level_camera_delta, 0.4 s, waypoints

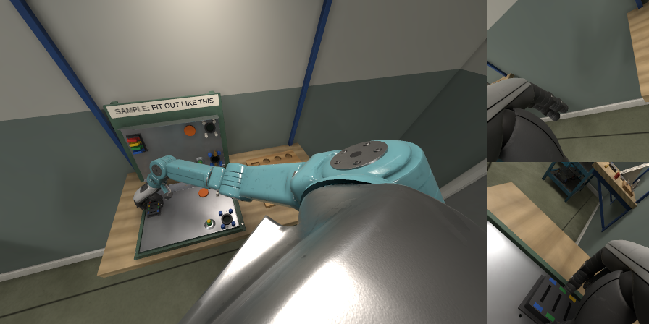R -367 599 328, -1 100 0, -97 -2 -26, 22, tips 15 20 124, 15 71 125, 7 45 62. L -448 379 -98, 0 100 0, 76 0 -65, 96, tips 15 12 123, 21 -106 124, 4 -106 125. Base. Head -50 46. Camera 634, 0 72 70, 100 0 0

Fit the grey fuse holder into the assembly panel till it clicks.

R503522499500500498486t503529491i503473491m500500500 L498501502500500500500 B500500500
